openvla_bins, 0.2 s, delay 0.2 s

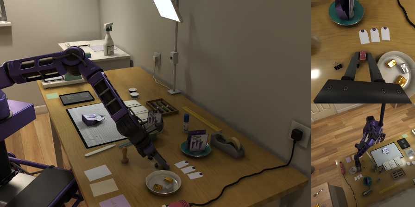R 36 240 1148, 55 67 49, 30 39 -87, 28. Camera 710, 1 -91 -41

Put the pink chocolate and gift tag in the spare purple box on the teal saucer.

128 128 128 128 128 128 70
